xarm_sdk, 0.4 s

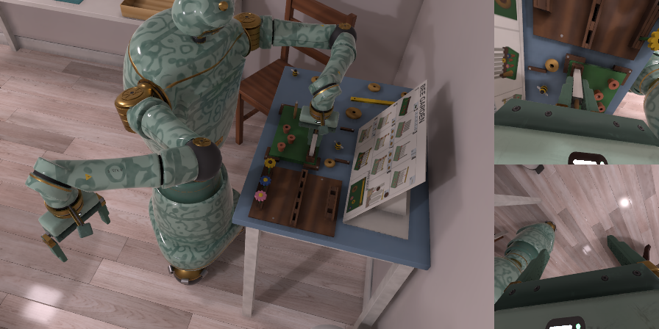R 241 -566 227, 0 0 -100, 0 -100 0, 110. L 452 128 99, 0 0 -100, -93 -37 0, 15. Base. Camera 799 -743 1038, -37 54 -76, 80 59 3
right.set_servo_cartesian([241.3, -565.6, 227.2, -179.9, 0.0, 0.0])
right.set_gripper_position(850)
left.set_servo_cartesian([452.1, 128.1, 98.6, -180.0, 0.2, -68.3])
left.set_gripper_position(119)
base.move(0.0, 0.0, 0.0)

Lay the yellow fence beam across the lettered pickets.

right.set_servo_cartesian([241.6, -565.6, 227.1, -179.9, 0.0, 0.0])
left.set_servo_cartesian([452.0, 127.6, 99.2, -180.1, 0.3, -68.3])
left.set_gripper_position(232)
